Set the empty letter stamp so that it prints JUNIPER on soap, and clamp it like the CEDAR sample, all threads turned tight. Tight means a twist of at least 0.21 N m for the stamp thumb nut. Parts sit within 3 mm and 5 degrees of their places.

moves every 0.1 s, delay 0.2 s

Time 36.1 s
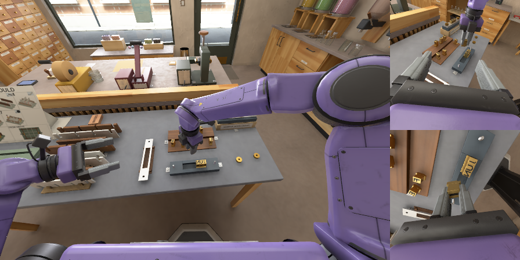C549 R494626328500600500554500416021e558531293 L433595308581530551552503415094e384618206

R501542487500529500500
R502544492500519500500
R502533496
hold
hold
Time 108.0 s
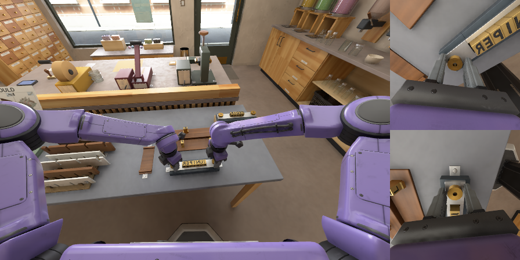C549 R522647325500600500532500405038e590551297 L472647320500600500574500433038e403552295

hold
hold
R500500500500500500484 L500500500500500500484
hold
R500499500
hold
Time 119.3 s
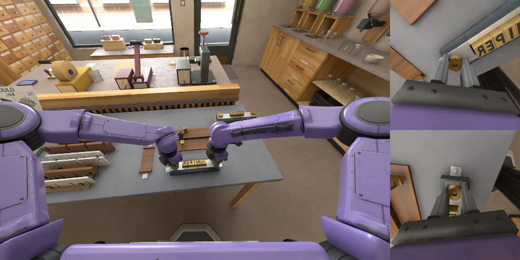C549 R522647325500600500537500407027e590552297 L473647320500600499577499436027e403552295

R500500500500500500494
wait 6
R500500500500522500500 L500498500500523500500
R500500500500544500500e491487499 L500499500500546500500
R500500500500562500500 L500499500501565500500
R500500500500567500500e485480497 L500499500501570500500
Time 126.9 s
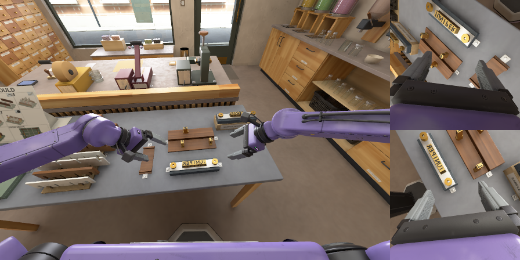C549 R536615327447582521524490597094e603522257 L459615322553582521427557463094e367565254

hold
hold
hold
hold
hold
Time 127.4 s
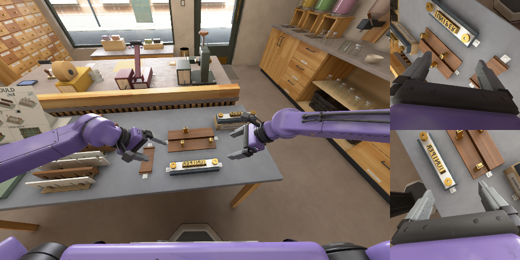C549 R536615327447582521524490597094e604522257 L459615322553582521427557463094e367565254

done
